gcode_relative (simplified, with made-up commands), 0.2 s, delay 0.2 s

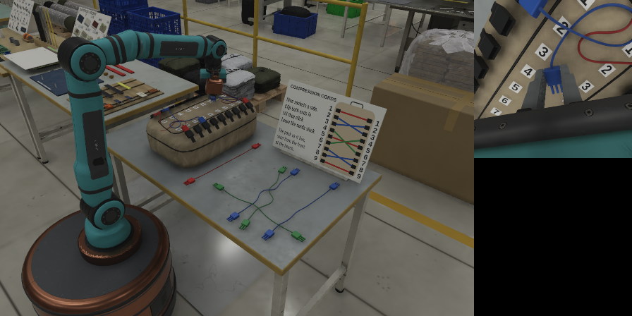R 625 215 189, -3 7 -100, 97 -25 -5, 22. Camera 107 -1217 884, 34 76 -56, 91 -41 0

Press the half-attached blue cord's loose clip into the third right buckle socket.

G91 G1 X9.7 Y-18.8 Z5.6 A7.9 B-0.7 C9.8 S0.0
